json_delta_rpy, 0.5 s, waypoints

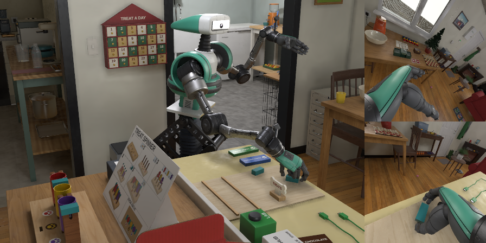R 577 -467 833, 2 35 -94, 100 -9 -1, 62, tips 15 6 125, 24 85 126, 6 82 126, -10 40 66, -21 39 59. L 476 313 1221, 55 -74 -38, -77 -63 12, 96, tips 15 12 123, 21 -106 124, 4 -106 125, -13 -107 122, -28 -104 102. Base. Camera 721 -2051 1592, -35 88 -32, 93 36 -1

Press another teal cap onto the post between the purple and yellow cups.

{"right": {"position": {"x": 0.1, "y": 0.8, "z": -6.8}, "rotation": {"roll": -0.2, "pitch": -0.5, "yaw": 0.0}, "grip": 0.51, "thumb": {"thumb_x": 0.0, "thumb_y": 4.5, "thumb_z": 0.0}, "index": {"index_x": 0.0, "index_y": -8.8, "index_z": 0.0}, "middle": {"middle_x": 0.0, "middle_y": -9.6, "middle_z": 0.0}, "ring": {"ring_x": 0.0, "ring_y": 0.1, "ring_z": -0.2}, "little": {"little_x": 0.1, "little_y": 0.3, "little_z": 0.0}}, "left": {"position": {"x": 0.2, "y": -0.4, "z": 0.8}, "rotation": {"roll": 0.0, "pitch": -0.1, "yaw": -0.2}}, "base": {"forward": 0.3, "left": 0.3, "turn_left": 0.0}}
